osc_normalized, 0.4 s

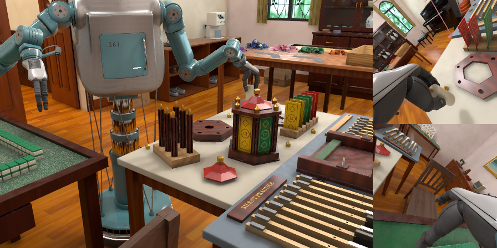R 474 -346 230, 0 0 -100, 100 0 0, 96, tips 15 -12 123, 21 106 124, 4 106 125. L 251 570 129, 0 0 -100, 10 -100 0, 28, tips 15 -23 125, 22 -66 126, 4 -66 125. Base. Camera 1648 -318 544, -87 35 -34, 37 93 -1

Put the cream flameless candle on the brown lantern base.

[0.000, 0.000, 0.000, 0.000, 0.000, 0.000, -1.00, 0.000, 0.000, 0.000, 0.000, 0.000, 0.000, 0.000, 0.000, 0.000, 0.378, -0.413, 0.025, 0.004, -0.002, -0.161, 0.72, 0.000, 0.000, 0.000, 0.000, 0.000, 0.000, 0.000, 0.000, 0.000, 0.000, 0.000, 0.000]
